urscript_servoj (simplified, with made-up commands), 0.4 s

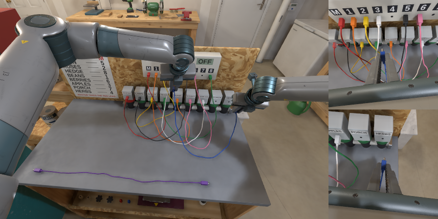R joints 103 49 -123 109 -121 56 -100, 695 -322 145, 49 -6 -87, -11 -99 0, 12. L joints 102 14 -101 97 70 -82 93, 701 0 262, 49 7 -87, 13 -99 -1, 12. Torso joints 802. Base. Head 4 44. Camera 138 4 671, 71 5 -70, 7 -100 0
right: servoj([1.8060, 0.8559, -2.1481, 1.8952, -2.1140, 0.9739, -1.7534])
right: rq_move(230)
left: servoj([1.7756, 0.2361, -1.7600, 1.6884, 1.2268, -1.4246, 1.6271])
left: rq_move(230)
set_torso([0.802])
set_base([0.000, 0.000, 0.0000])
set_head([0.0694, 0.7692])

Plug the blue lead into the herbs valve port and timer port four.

right: servoj([1.7429, 0.7887, -2.1463, 1.6864, -2.0409, 0.8214, -1.9623])
right: rq_move(255)
left: servoj([1.7477, 0.1633, -1.7468, 1.3913, 1.2593, -1.2874, 1.3001])
left: rq_move(254)
set_head([0.0684, 0.7688])
